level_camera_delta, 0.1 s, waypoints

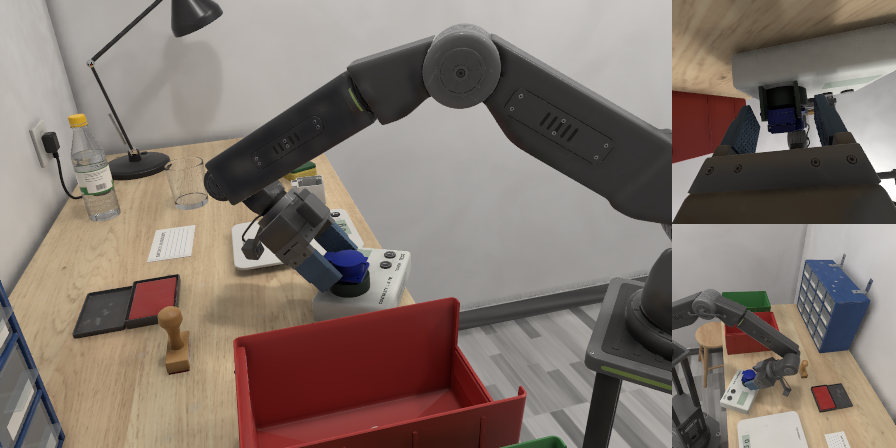R -29 381 642, 66 72 -22, 30 2 95, 68. Camera 455, -3 45 89, 100 7 0

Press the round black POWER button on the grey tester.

R500491500501500500500
